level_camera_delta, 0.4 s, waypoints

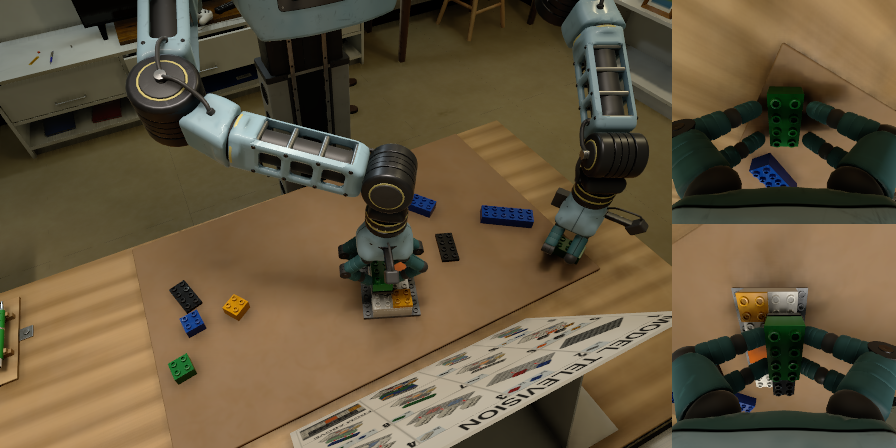R 44 617 419, -3 100 0, -100 -3 -5, 24, tips 19 -20 108, 19 21 109, -19 20 109, -19 -20 108. L 384 667 504, 0 100 0, -62 0 -79, 39, tips 19 28 112, 19 -27 112, -19 -28 112, -19 27 112. Base. Camera 682, -4 75 66, 100 5 0

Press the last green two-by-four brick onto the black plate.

R500514500500500500485t500515490i500476480m500477481r500522483 L500508499500500500499t500500500i500500500m500500500r500501501
